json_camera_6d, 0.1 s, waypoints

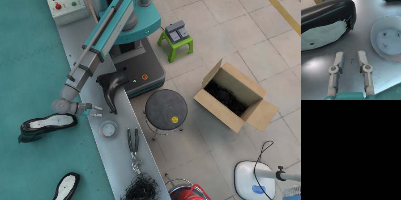R -270 65 979, 74 18 64, 4 95 -31, 21. Camera 1745, 0 -31 -95
{"arm": {"position": [-0.270, 0.065, 0.979], "rotation": [0.669, -0.256, -0.698, 0.038, 0.949, -0.312], "gripper": 0.021}}

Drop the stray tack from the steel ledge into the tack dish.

{"arm": {"position": [-0.270, 0.071, 0.996], "rotation": [0.668, -0.256, -0.699, 0.038, 0.949, -0.311], "gripper": 0.021}}
